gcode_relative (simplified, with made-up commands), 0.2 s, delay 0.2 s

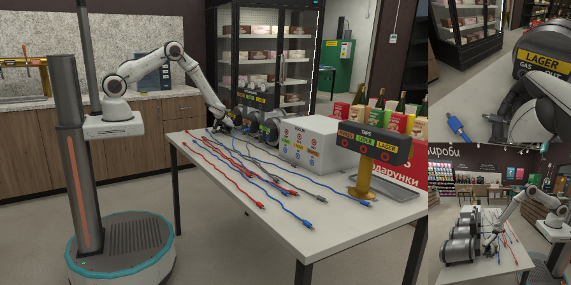R 689 218 798, -20 45 -87, 91 41 0, 3, tips 26 48 154, 26 82 156, 9 62 105, -14 57 94, -30 55 85. Base. Camera 120 -1594 1362, 27 91 -32, 96 -29 -1

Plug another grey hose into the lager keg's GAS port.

G91 G1 X0.0 Y0.0 Z0.0 A0.0 B0.0 C0.0 S0.0
M100 (thumb) 0.4 2.4 -1.3
M100 (index) 0.5 -2.2 -1.2
M100 (middle) 0.1 0.1 -4.4
M100 (ring) 0.1 0.0 -3.6
M100 (little) 0.5 0.8 -3.1
